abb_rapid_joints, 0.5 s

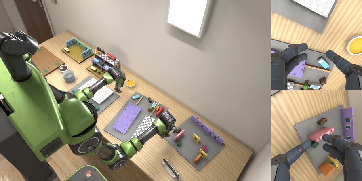R joints 10 12 92 5 -110 8, 604 -302 966, 56 -10 -82, 78 -27 56, 24, tips 0 -21 145, 12 20 146, -12 20 146. L joints -6 16 87 -21 -68 -148, 627 198 967, 0 0 -100, 91 41 0, 38, tips 0 28 146, 12 -27 146, -12 -27 146. Torso joints 759. Base. Camera -69 -653 2233, 46 46 -76, 71 -70 1
T_ROB_R: MoveAbsJ [9.6,12.3,92.2,5.1,-109.6,7.9], vmax, fine, tool0;
T_ROB_R: g_MoveTo 23.8;
T_ROB_R: Set_thumb [0.0,-21.2,145.0];
T_ROB_R: Set_index [11.5,19.7,146.2];
T_ROB_R: Set_middle [-11.5,19.6,146.2];
T_ROB_L: MoveAbsJ [-6.1,16.0,87.1,-20.6,-68.4,-148.0], vmax, fine, tool0;
T_ROB_L: g_MoveTo 38.0;
T_ROB_L: Set_thumb [0.0,28.2,145.7];
T_ROB_L: Set_index [11.5,-27.1,146.3];
T_ROB_L: Set_middle [-11.5,-26.8,146.5];
Set_torso [758.5];
Set_base [0.0,0.0,0.0];

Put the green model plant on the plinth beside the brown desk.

T_ROB_R: MoveAbsJ [9.5,12.3,92.3,5.1,-109.6,8.0], vmax, fine, tool0;
T_ROB_L: MoveAbsJ [-6.0,16.0,87.1,-20.5,-68.4,-148.1], vmax, fine, tool0;
T_ROB_L: g_MoveTo 37.7;
T_ROB_L: Set_thumb [0.0,28.1,145.7];
T_ROB_L: Set_index [11.5,-26.5,146.2];
T_ROB_L: Set_middle [-11.5,-26.9,146.4];
Set_base [24.7,-79.3,2.5];
